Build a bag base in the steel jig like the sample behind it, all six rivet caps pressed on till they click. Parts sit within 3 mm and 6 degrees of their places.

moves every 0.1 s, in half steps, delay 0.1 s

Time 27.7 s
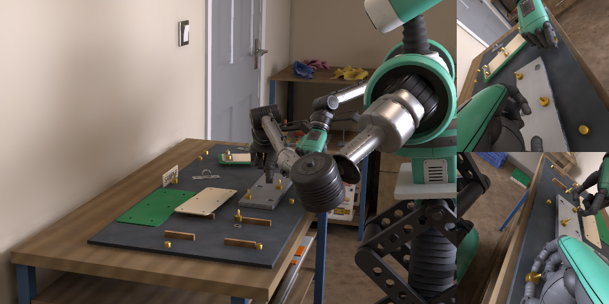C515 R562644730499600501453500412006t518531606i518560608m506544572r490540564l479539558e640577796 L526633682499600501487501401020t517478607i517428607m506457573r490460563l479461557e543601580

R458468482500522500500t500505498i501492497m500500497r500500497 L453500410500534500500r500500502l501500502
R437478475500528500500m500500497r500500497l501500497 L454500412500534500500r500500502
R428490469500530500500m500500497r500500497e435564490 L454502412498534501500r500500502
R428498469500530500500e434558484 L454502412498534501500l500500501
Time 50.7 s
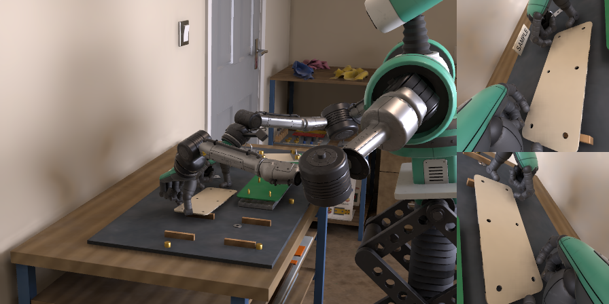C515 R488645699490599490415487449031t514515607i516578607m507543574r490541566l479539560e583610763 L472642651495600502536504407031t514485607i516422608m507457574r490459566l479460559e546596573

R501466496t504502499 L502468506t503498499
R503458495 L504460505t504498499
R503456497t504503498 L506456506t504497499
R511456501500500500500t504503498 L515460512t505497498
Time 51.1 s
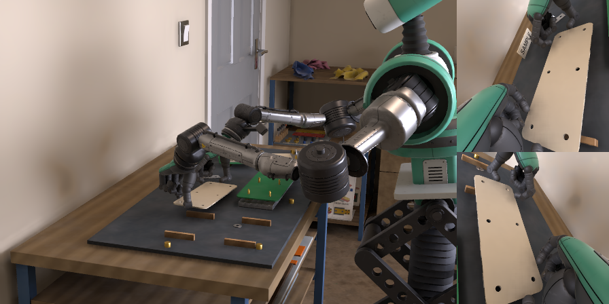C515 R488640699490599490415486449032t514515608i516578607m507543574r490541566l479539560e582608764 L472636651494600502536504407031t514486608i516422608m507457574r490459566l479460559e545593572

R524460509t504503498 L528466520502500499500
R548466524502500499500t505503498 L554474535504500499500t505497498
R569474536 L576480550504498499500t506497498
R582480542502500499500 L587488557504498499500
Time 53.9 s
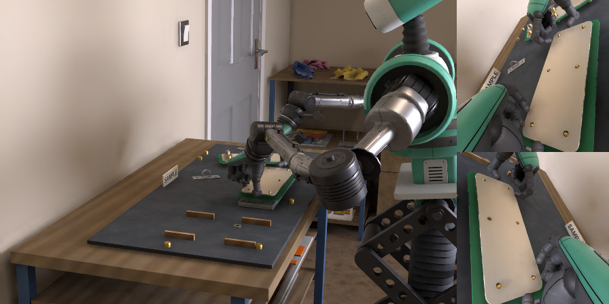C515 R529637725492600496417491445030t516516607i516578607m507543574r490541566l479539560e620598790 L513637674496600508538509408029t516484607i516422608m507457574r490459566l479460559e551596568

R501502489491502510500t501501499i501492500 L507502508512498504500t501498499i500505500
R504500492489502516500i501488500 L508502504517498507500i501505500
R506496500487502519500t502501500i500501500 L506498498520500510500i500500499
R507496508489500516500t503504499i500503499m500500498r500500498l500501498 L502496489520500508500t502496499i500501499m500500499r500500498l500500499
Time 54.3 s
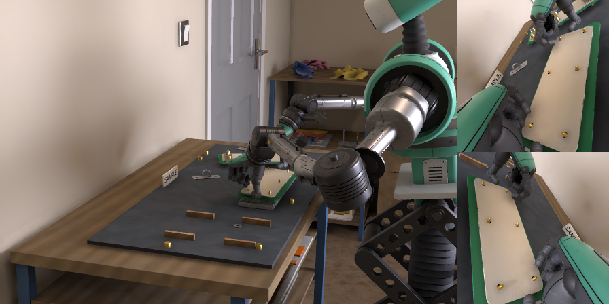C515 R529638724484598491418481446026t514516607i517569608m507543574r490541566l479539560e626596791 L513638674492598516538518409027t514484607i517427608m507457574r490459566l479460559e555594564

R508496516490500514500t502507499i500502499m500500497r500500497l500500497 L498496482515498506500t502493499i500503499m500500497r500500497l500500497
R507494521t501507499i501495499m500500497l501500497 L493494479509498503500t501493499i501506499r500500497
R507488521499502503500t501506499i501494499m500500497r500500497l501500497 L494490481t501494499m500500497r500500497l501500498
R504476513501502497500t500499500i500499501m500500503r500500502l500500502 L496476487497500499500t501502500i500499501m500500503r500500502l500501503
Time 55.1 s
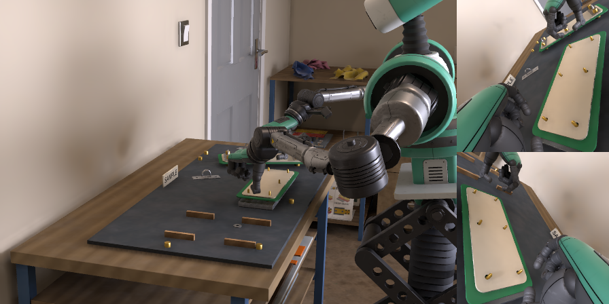C515 R530632732480597487419476446016t517525606i517567607m507543574r490540566l479539559e631588794 L512631667490597521539524411020t517478606i517429607m507457574r490460565l479461559e559585558

R479498602506482494500t500501500i500499500 L483500417485490492500
R480498604506482494500t500503499i500496499m500500498r500500498l500500499 L480502416487490492500
R479500602506482494500t500501500i500500501m499500500r499500500l500500501 L480506416487490492500
R479498602506482494500t500502500i500498500m500500499l501500500e470508498 L481516418487490492500
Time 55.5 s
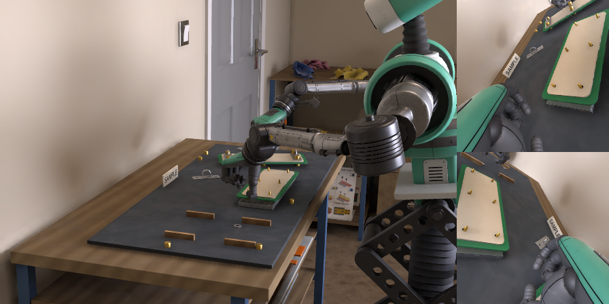C515 R526632753486599489425483436012t517528606i518565607m507543574r490541565l479539559e630586795 L508632650494599511546513412020t517478606i517428607m507457574r490460566l478461560e565573552

R479500602506482494500t500500501i500501501m500500501r500500501l500500501 L483528425487490494500
R480498604508482493500i500501500 L489538449489492493500
R480500604508482493500 L494538475492494494500
R478500604509482495500 L497524492495496497500
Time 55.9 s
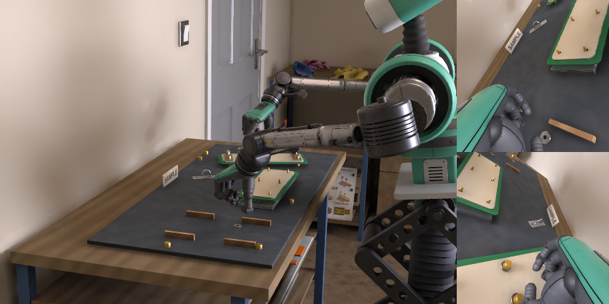C515 R522632775492599492434489426010t517529606i518564608m506543574r490540566l478539560e622589794 L505637635498600502552503415020t517478606i517428607m507457574r490460566l478461560e569566550

R480504604509482495500
R480506604511484494500
R480512597511484494500
R486518577509486495500
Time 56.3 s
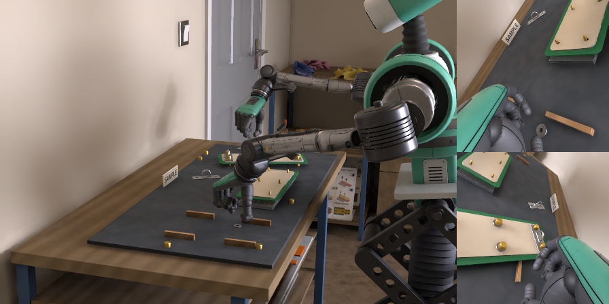C515 R518632799497600497445496417011t517529607i518565608m506543574r490540566l478539560e602589789 L505640634499600500554500416020t517478606i517428607m507457574r490460566l479461560e568568550

R491522549507490496500
R496516527
hold
hold
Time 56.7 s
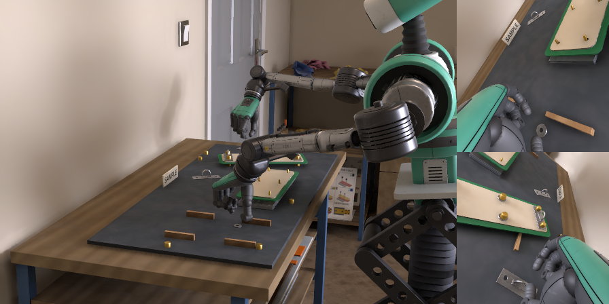C515 R516636808500600500450500413011t517529607i518565608m506543574r490540566l478539560e594586785 L504640634499600500554500416020t517478606i517428607m507457574r490460566l479461560e568568550

hold
R498516501t500503500i500497500 L499500498500484500500
R498530501502498499500t500505500i500495500 L499500498500466500500
R500532500 L502500499500452500500
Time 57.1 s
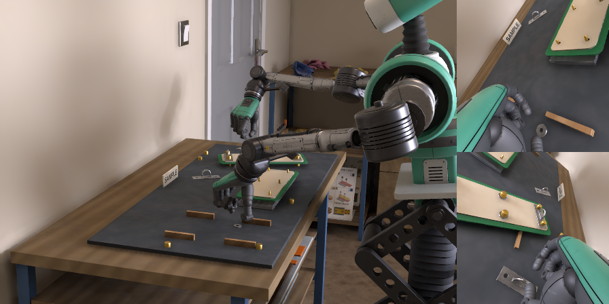C515 R516638808500600501450501413009t517530607i518564608m506543574r490540566l478539560e593587785 L504640633500600500560500420020t517478606i517428607m507457574r490460566l479461560e569567550

R500522500i501495500 L502500499500446500500
R500512500i501495500 L500498500500440500500
Rt500502500i500495500 L498498501501440502500
Rt500502500i500495500 L498498501501450502500
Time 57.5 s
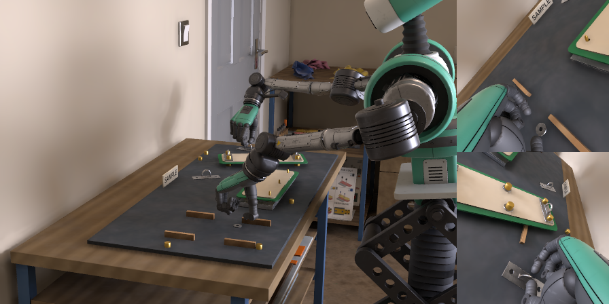C515 R516642808500600501451501413002t517534607i519558608m506543574r490540566l478539560e592588784 L505640633500600500583500445020t517478606i517428607m507457574r490460566l479461560e569567550

Rt500503500i500495500 L500500500500464500500
Rt501503500i501495500 L500498500500480500500
Rt500504499
Rt501502498i501497498
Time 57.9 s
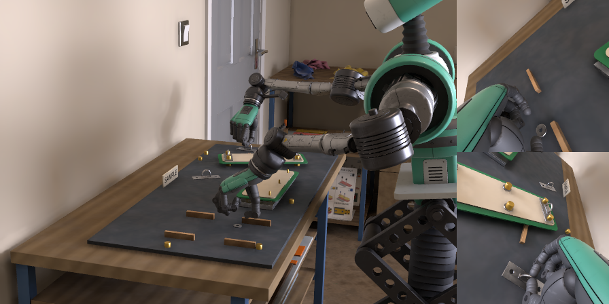C515 R516642808500600501451501413000t517536607i519553609m506543574r490540566l478539560e592588784 L504640633499600500595501470020t517478606i517428607m507457574r490460566l479461560e567572551

Rt501509494i502490493m500500497r500500498l501501498
R500494500t502515490i503485488r500500497
R502486499t502517489i503484488m500500497l501500497
R503468495t503518489i504484488m500500497r500500497l501500498
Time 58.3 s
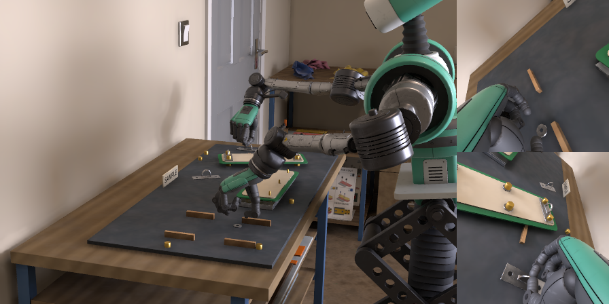C515 R516642808500600501451501413000t517538605i519550607m507543572r490541564l479540558e592588784 L504640633499600500595501470020t517478606i517428607m507457574r490460566l479461560e567572551

R504450486500498500500t503516491i503485490m500500497r500500497l500500498
R508440461498494501500m500500497r500500497l500500498e539492521
R514442434498494501500t502513493i502488492m500500497r500500497l500500498
R520458415500494500500t502511494i502491493m500500497l500501498
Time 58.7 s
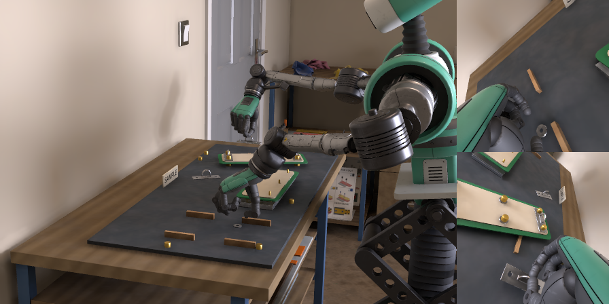C515 R516633805500600501452501412000t517538606i520550608m507544568r490540561l479540555e597587787 L504640633499600500595501470020t517478606i517428607m507457574r490460566l479461560e567572551

R521474406500494500500t501507496i501493496m500501498r500501499
R522488402498494501500t501504498i500496498m500500501
R521494400497492499500t501503498i500497498m500500503r500501502l500500501 L500500500
R521498400497492499500l500499502
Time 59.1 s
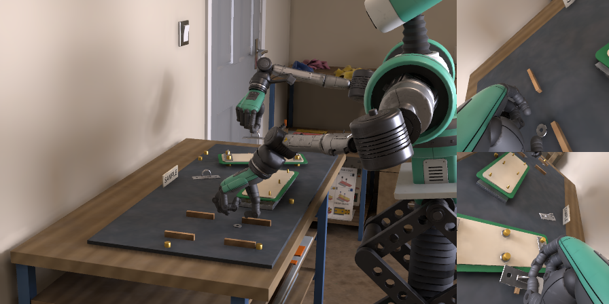C515 R520627786499600502456501410000t517538606i520550608m507544566r490541559l479541553e608588791 L504640633499600500595501470020t517478606i517428607m507457574r490460566l479461560e567572551

R521500400498494501500m500500503r500500502e523502505
R521502400498494501500r500499502l501499502e518500504
R521500400497494499500
R521500400497494499500
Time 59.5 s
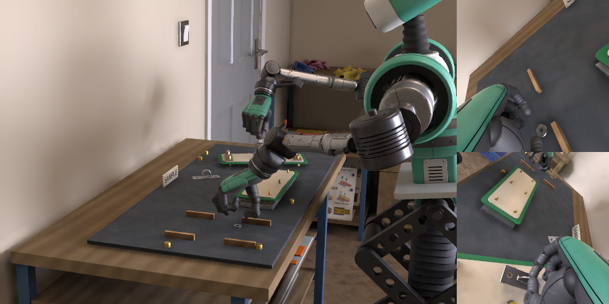C515 R525626765499600502461501408000t517538606i519550608m507543570r490541562l479540556e614589792 L504640633499600500595501470020t517478606i517428607m507457574r490460566l479461560e567572551

R520498403498494501500
R520500403500494500500
R521502400500494500500
R521506400500494500500
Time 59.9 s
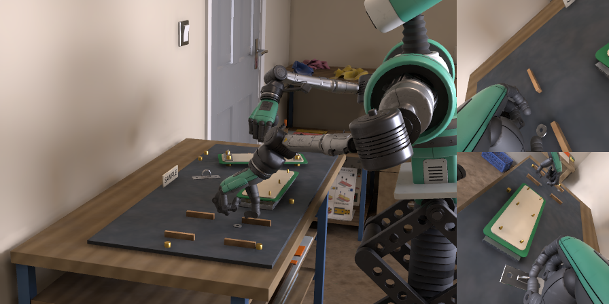C515 R530627742500600501465501406000t517538606i519550608m507544570r491540562l479539556e612592791 L504640633499600500595501470020t517478606i517428607m507457574r490460566l479461560e567572551

R519510407498494501500
R516514427498494501500
R511518450
R506512475
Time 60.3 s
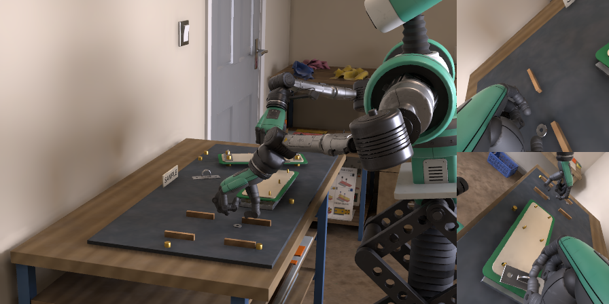C515 R533629725499600501469501405000t517538606i519550608m507544570r491540562l479539556e609596789 L504640633499600500595501470020t517478606i517428607m507457574r490460566l479461560e567572551

hold
hold
hold
hold
R500498500500506500500
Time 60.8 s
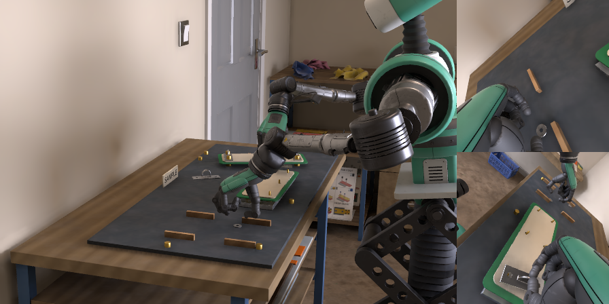C515 R534630722499600501469500405000t517538606i519550608m507544570r491540562l479539556e609597788 L504640633499600500595501470020t517478606i517428607m507457574r490460566l479461560e567572551

R500498500502512499500
R500496500504518499500
R500496500503520497500t503504499
R501498502503518497500
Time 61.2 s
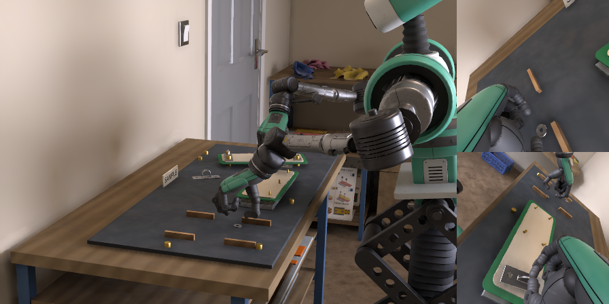C515 R534630722500600502462502407000t517538606i519550608m507544570r491540562l479539556e610596788 L504640633499600500595501470020t517478606i517428607m507457574r490460566l479461560e567572551

R501498502502514499500
hold
hold
Rt501504498i501495497
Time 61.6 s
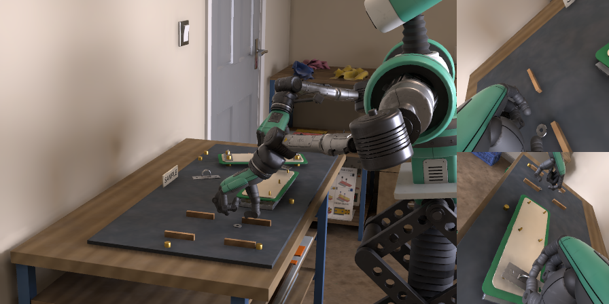C515 R534630722501600503453503412000t518538606i519551608m507544570r491540562l479539556e611596789 L504640633499600500595501470020t517478606i517428607m507457574r490460566l479461560e567572551

Rt500506497i501494496
hold
R500498500499494498500t501507496i502493495m500500499r499501499l500501499
R500498500499486498500e489496499
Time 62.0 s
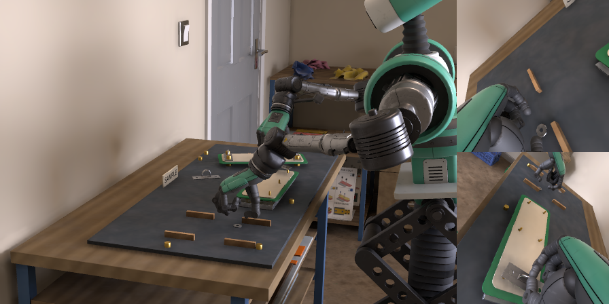C515 R534630722501600503453503412000t518538606i519551608m507544570r491540562l479539556e611596789 L504640633499600500595501470020t517478606i517428607m507457574r490460566l479461560e567572551

R500500500499480496500t501508496i502492494r500501499
R502500499498478494500
R501498497498480494500t501509495i502491493m500500499r500500499l500500499
R501498497499484496500
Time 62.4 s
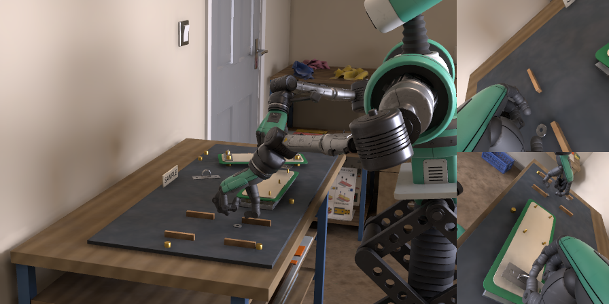C515 R534630722503600503464504407000t518538606i519551608m507544569r490542561l479540556e608596788 L504640633499600500595501470020t517478606i517428607m507457574r490460566l479461560e567572551

Rt501510495i502489493m500500498r500500498l500500499
Rt501511494i502489492
Rm500501498r500501498l500501498
Rt501509495i502491493m500500497r500501498
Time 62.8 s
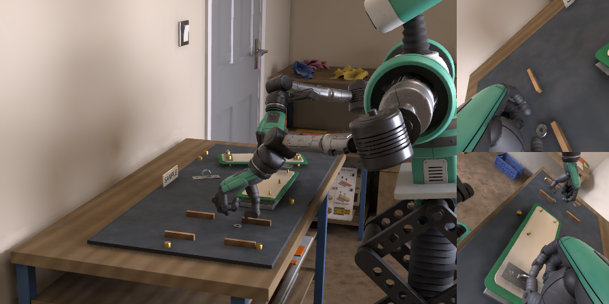C515 R534630722505600502471504404000t519538606i520550608m507544567r490541560l478540554e606596787 L504640633499600500595501470020t517478606i517428607m507457574r490460566l479461560e567572551

R500500500501500502500m500500497r500501498l500501498
R500504500501502504500m500501497r500501498l500501498
R500508500503504508500
R500510500
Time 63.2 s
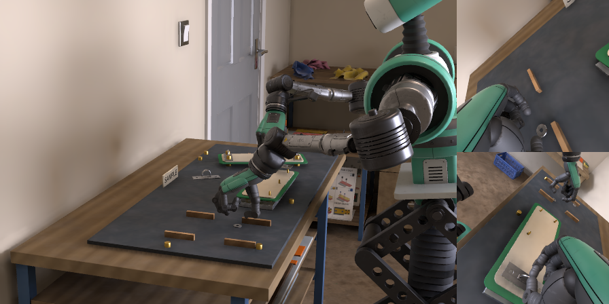C515 R534630722504600503471504404000t518538606i519550608m507544564r490543557l478542552e606596787 L504640633499600500595501470020t517478606i517428607m507457574r490460566l479461560e567572551

R503510501i502490493r499500499
R501510502t501510495
R500510500
R500510500i502489492
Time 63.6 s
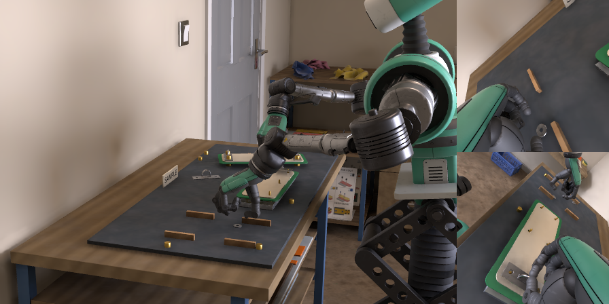C515 R534632722501600503469504405000t519538606i520550608m507545563r490543556l478542551e608597788 L504640633499600500595501470020t517478606i517428607m507457574r490460566l479461560e567572551

R500508500t501511494
R500504500
hold
hold
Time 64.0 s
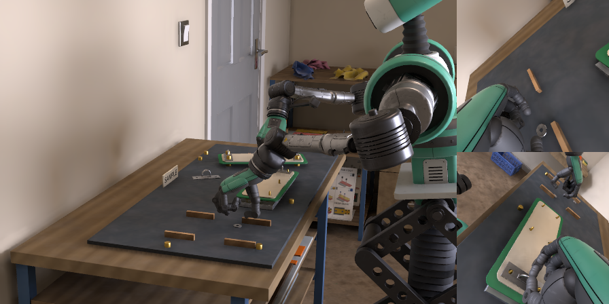C515 R534634722501600503470504405000t519538606i520551608m507545563r489543556l478542551e608597787 L504640633499600500595501470020t517478606i517428607m507457574r490460566l479461560e567572551

R502502499t500506497i501494496 L502514499t501495500i501505500
Rt500500501i500499500 L502528499
R500502500t500499500i500501500 L500532500i500505500
Rt500498500i500502500 L500526500t500498500i500504501
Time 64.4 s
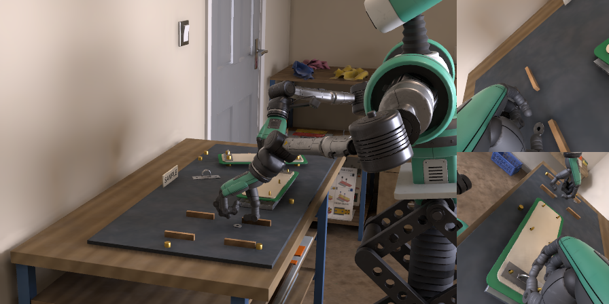C515 R534634722501600503470504405000t518538607i519551609m507545563r489543556l478542551e608597787 L505644633499600500595501470014t517474607i518433607m507457574r490460566l479461560e566574552

R500498500t500497499i500503500 L500516500i501504501
R500494500t500497500i500503501 Lt500498500i501505500
R500482500t500492501i499510500m500499504r500499502l501498502 L502502499t500497500i500505500
R502472506500502500500t499488501i498515499m500499506r500498506l500499503 Lt500496500i500505500
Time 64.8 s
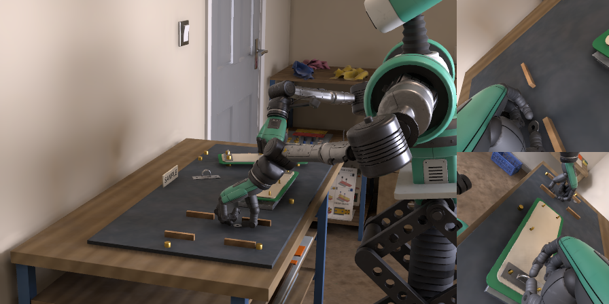C515 R534634722501600503469504405000t518535606i519554609m507545563r489543556l478542551e608597787 L504646633499600500595501470010t517472606i518437608m507457574r490460566l479461560e566575552

R508478531500512500500t499489500i498514499m499500506r500499505l501498505 Lt500496500i500505500
R513492559500526500500t499495499m499500506 Lt500500499i500501500
R517500576498532501500m500499505r500500502 L502496499t500498498i500503498m500500499r500500499l500499499
R520500584499534503500m500499504r500500502l500500502 L502488499499502498500t501495497i501505497m500500497r500500497l501500497
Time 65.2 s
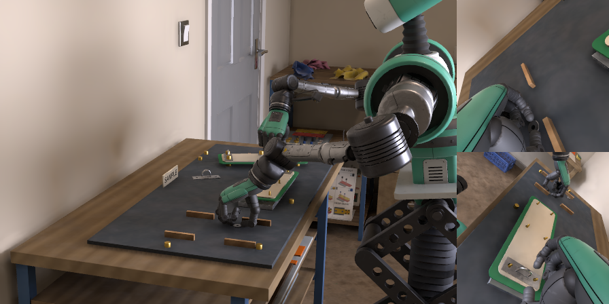C515 R535630728502600503461504408018t517524607i517569608m506544570r490541561l478540556e613594790 L504646633499600501595501470007t517470607i518440608m507457574r490460566l479461560e566575552

R520498584501536502500r500500502 L501468504500508500500l501499497
R520498584500536500500r500500502l500500502 L506454513500518500500t500496498m500500497r500500497
R520498584498534501500r500500502 L516448535500526500500t499498498i501505498m500500497r500500497l501500497
R520500584500534500500l501500501 L525452555500532500500m500500497r500500497l500500498
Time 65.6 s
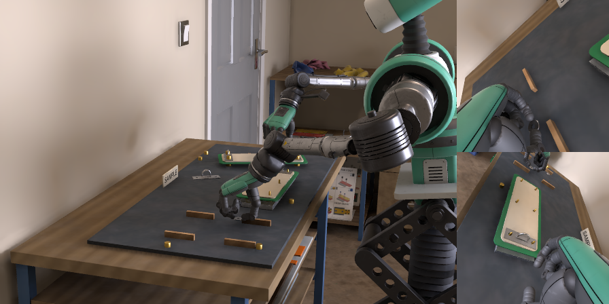C515 R539630746501600502439502421018t517524606i517570608m506543574r490541564l478539558e629584795 L505641634499600500593501464006t519469607i518439608m507457571r490460563l479460557e567572551

R518500585500536500500r500499501l501500501 L532464569500536500500m500500497r500500497l500500498
R518500585500536500500 L536476575500536500500m500500497r500500497l500500498e470538518
R520498584501536502500 L537488578500536500500e465552527
R520500584501536502500 L538494580500536500500i501505497m500500497r500499498l500499498e461558534
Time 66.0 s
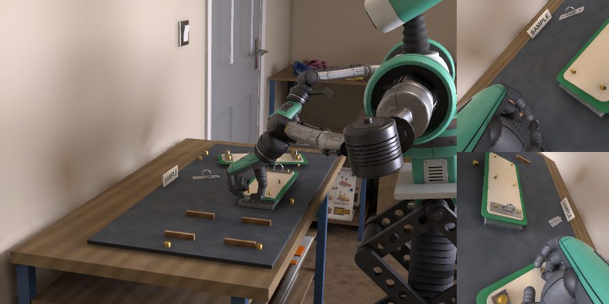C515 R543630764501600501421502439018t517524606i517570608m506543574r490540566l479539559e642570796 L511633648499600500582501442006t518469606i518439608m507456567r490460559l479460554e563577554

R520500584500534500500 L538498580501536497500
R520502584500534500500 L536498581502534499500
R520504584501536502500 L536500581500534500500m500499499r499499499l500499499
R520510584501536502500 L538500580500536500500
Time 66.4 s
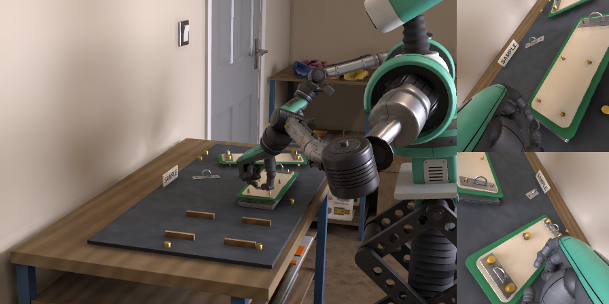C515 R548630782501600501408501461018t517524606i517570608m506543574r490540566l479539559e649558794 L519632664500600501564501423006t518469606i518439608m507456564r491459557l479459552e554589562

R519520580500536500500 L538500580500536500500
R518530572500534500500 L538502580500534500500
R513536551501528502500 L537502578502534499500
R507536527501520502500e499510503 L536502576502534499500
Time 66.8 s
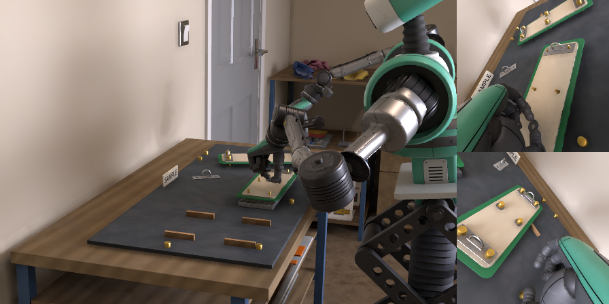C515 R552634798500600501401500486018t517524606i517570608m506543574r490540566l479539559e652553792 L527632681500600500543500409007t518469606i518439608m507456564r490458557l478459551e546600576

R503522509 L529506562500528500500
L519508544501520502500
L511506521502510499500
R499498498 L504502507502504499500
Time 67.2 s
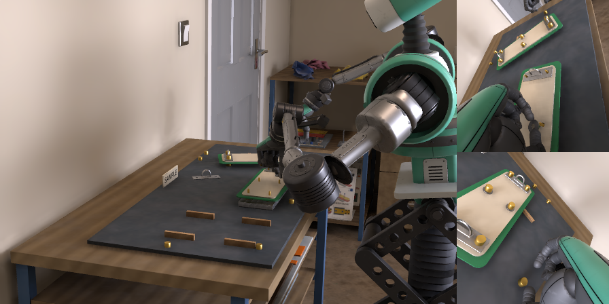C515 R553639802499600501400499495018t517524606i517570608m506543574r490540566l479539559e652554792 L534634695499600500522500402007t518469606i518439608m507455564r490458557l478459551e541605589

hold
hold
R500500500 L499504498
L499510498
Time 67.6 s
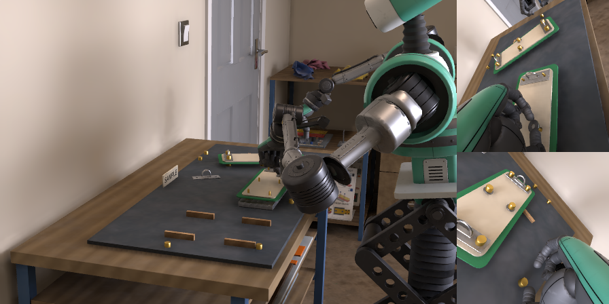C515 R552639802499600501400499495018t517524606i517570608m506543574r490540566l479539559e652554792 L534634696500600501521501402007t518469606i518439608m507455564r490458557l478459551e541605589

L499512498
L499512498
R500498500500502500500 L499514498
L500516500
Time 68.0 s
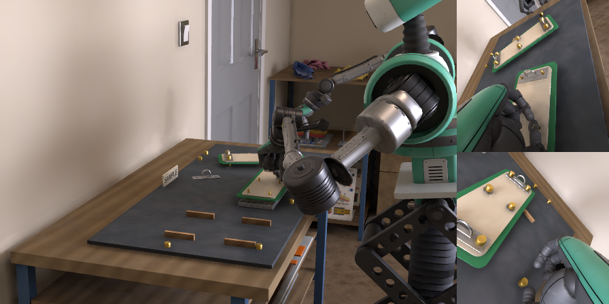C515 R552639802499600501400499495018t517524606i517570608m506543574r490540566l479539559e652554793 L534636695500600501521501402007t518469606i518439608m507455564r490458557l478459551e541606588

L500510500
R500500500
hold
Lt498498499r500499500
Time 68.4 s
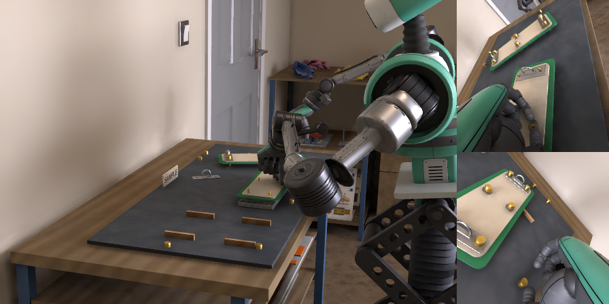C515 R552639802499600501400499496018t517524606i517570608m506543574r490540566l479539559e652554792 L533638695500600501521501402007t518469606i518439608m507455564r490458557l478459551e542606588

R500502500t500503500i500497500 Lt499499499i501504498
R500516500t500505500i500495500 L500500500t500500499i500501499
R502530499499500498500i500495500 L500502500t501501500i500499500r500501500
R502534499i500495500 Lt501501500i500498500
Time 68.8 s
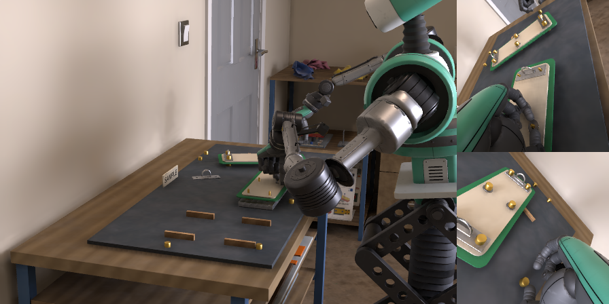C515 R552641802499600501400499496013t517527606i517567608m506543574r490540566l479539559e651555793 L533638695500600501521501402007t518469606i518439608m507455564r490458557l478459551e542606588

R499526498i501495500 Lt500502500i500497500
R500514500t500501500i501495500 L500498500i499496500m500501504r500500502l500501502
Rt500502500i501494500 L502494499r500500502
Rt500504500i500494500 L502480499m500501506r500501504l500501504
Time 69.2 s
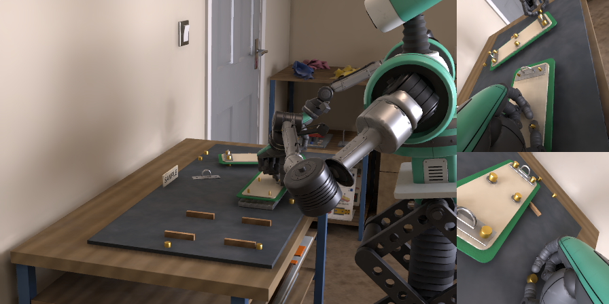C515 R552646802500600501400500496007t517530606i518560608m506543574r490540566l479539559e650558794 L534638695500600501521501402011t518471606i518435608m507456567r490459558l478459553e542606588

Rt500504500i500494500 L495470504m500500505r500501504
Ri500499499 L469470521m500500505r500501504l500500503e475486527
Rt501501499i501497498 L438476542500498500500t499500500r500500504l500500503
R500494500t501503498i501495497m500500497r500500498l500500498 L417484555m500500502r500500502l501500502
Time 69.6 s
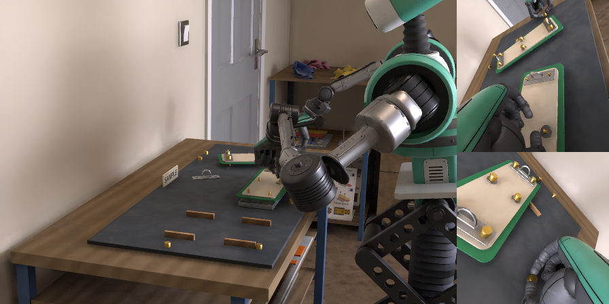C515 R553645802500600501400500496003t517532607i518557609m506543574r490540566l479539559e650558794 L529633698500600501521501402011t518471606i517435608m507457572r490460563l478460556e540605590

R498484501500498500500t501505497i501493496r500500497 L411490562500498500500r500500502
R498466494500492500500m500500497l501500497 L411494562r500500502l501500501
R499448484500486500500t500506497i502492496m500500497r500500497 L411498562501498502500m499500501
R496438457500480500500m500500497r500500497l501501498 L408500560l500501501
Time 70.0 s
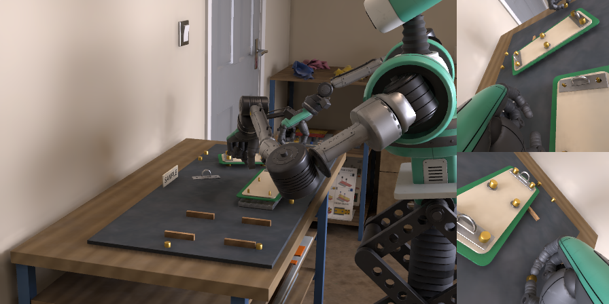C515 R552641801500600501400500492002t518533607i518557608m506543571r490540563l479539557e651556793 L511631711500600500523500403011t517471606i517434608m507457573r490460566l479460558e533603605

R490440427500474500500m500500497l500500498 L407500561501498502500
R486458410500472500500m500500497r500501497l500500498 L407502563l500501501
R485476399500472500500 L413508561
R486490395499472498500i500493496m500500497r500501497l500501498 L429516547501498504500
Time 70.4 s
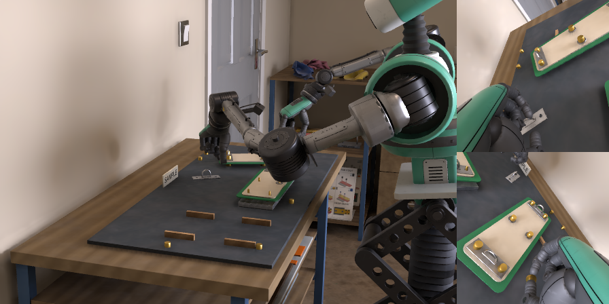C515 R550630786500600502403500474002t518533607i520556608m506543567r490541559l479540554e652553792 L492632724500600500523499403011t517471606i517434608m506457574r490460566l478461559e530599622

R486496395497472499500 L451520531
R485498393498472501500 L475514515
R485500393498472501500m500501498r500501498l500501498 L491506505503498501500
R485500393498472501500
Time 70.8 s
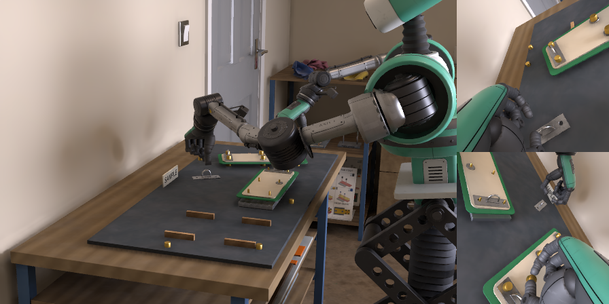C515 R547629764500600501411500455002t518533607i518557608m506544564r490541557l478541552e648560794 L483635730499600500524500403011t517471606i517434608m506457574r490460566l478461560e530595634

R485500393498472501500
R485500393500470500500
R484500396500472500500
R484504396500472500500
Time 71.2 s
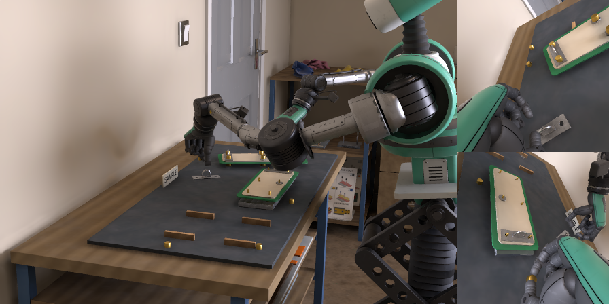C515 R543630738500600501424500436003t518533607i518557608m506544563r490542556l478541551e634582796 L483635730499600501525501403011t517471606i517434608m506457574r490460566l478461560e530596634

R487508399500472500500
R490516419500478500500
R492518446498484501500
R497512473
